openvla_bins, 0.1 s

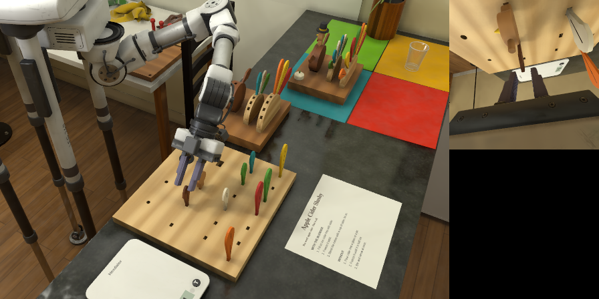R -93 81 998, -32 94 11, 88 34 -34, 26. Base. Camera 844, 2 -73 -68

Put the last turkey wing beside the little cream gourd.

128 133 132 128 128 128 60 128 128 128
